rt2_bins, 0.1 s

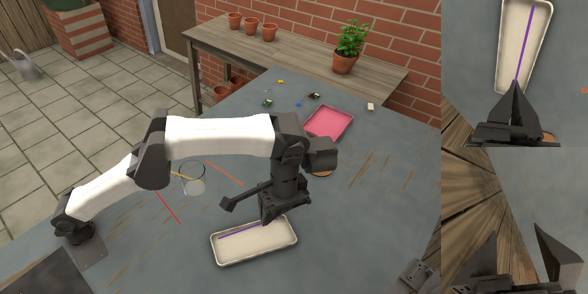R 398 -296 940, -1 1 -100, 1 100 1, 75. L 413 7 876, -5 -17 -98, 38 91 -18, 3. Camera 155 -178 1452, 42 55 -72, 78 -63 -3

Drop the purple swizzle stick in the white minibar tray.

0 128 128 128 128 128 128 0 128 128 122 128 129 128 255
